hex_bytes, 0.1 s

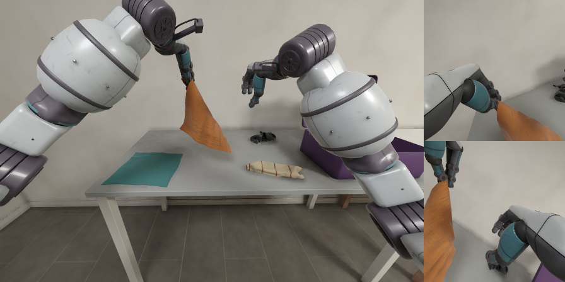R 142 81 597, -11 84 54, -15 -55 82, 52, tips 22 22 153, 30 94 155, 6 94 154. L -87 20 618, 15 87 48, 8 47 -88, 0, tips 20 -49 154, 33 -60 154, 5 -62 155. Base. Head 0 24. Camera 1213, 0 41 91, 100 0 0

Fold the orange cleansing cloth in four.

8008008008008008008EC800800800800800800800800800800800800800800800FED800800800800800800800800800800800800800800
